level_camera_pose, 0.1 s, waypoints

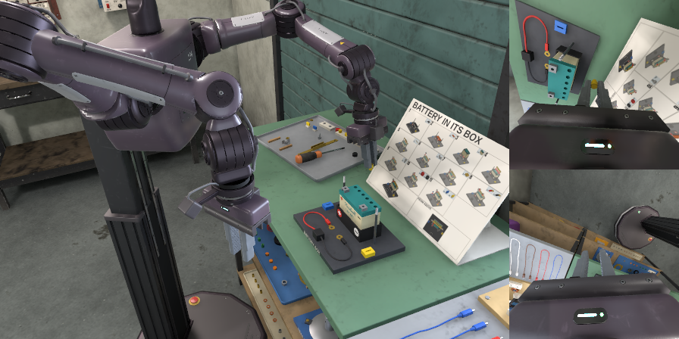R -66 520 576, 0 100 1, -75 -1 66, 21. L 271 645 1039, 11 98 -17, 82 0 57, 12. Base. Camera 814, -4 52 85, 100 8 0
R483630394500600501425499566021 L568661510511598483582500557012 B500500500

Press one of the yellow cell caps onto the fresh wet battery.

R483630394500600500425500566021 L565660481507598480593500536000
